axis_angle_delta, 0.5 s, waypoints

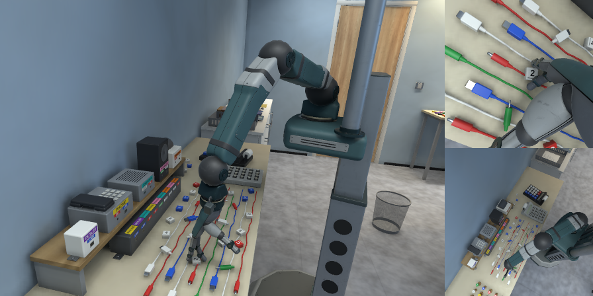R 197 540 856, -60 -2 -80, 80 2 -60, 96, tips 20 -13 123, 26 141 100, 4 113 124. Base. Camera -61 1110 1373, 40 -86 -32, -90 -43 5

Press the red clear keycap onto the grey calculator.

position: 1.3 -3.8 0.0; rotation: 0.00 0.00 1.00 33.1; thumb: 0.0 0.0 0.0; index: 0.0 0.0 0.0; middle: 0.0 0.0 0.0
